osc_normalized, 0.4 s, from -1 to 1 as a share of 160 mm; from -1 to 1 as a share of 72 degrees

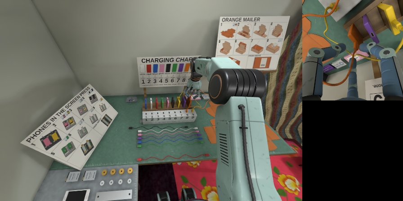R 602 -166 162, 3 -15 -99, 94 35 -2, 33, tips 0 -24 146, 21 12 147, -21 13 147. Base. Camera 55 201 695, 70 -8 -71, -12 -99 0

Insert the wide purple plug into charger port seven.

[-0.003, 0.034, 0.138, 0.000, 0.000, 0.000, 0.53, 0.000, 0.000, 0.000, 0.000, 0.000, 0.000, 0.000, 0.000, 0.000, 0.000, 0.000, 0.000]
